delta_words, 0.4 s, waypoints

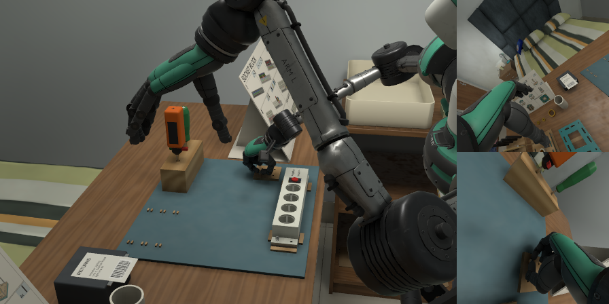R 67 757 1348, 15 96 25, -84 -1 55, 0, tips 18 35 106, 19 54 107, 7 43 69, -9 41 61, -21 40 55. L -73 313 678, 0 100 1, 98 1 -20, 96, tips 15 12 123, 21 -106 124, 4 -106 125, -13 -107 122, -28 -104 102. Base. Camera 775, -1 45 89, 100 3 0

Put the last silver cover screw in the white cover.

R right 0t500498500i500502500m500500500r500500500l500500500 L right 0 B500500500
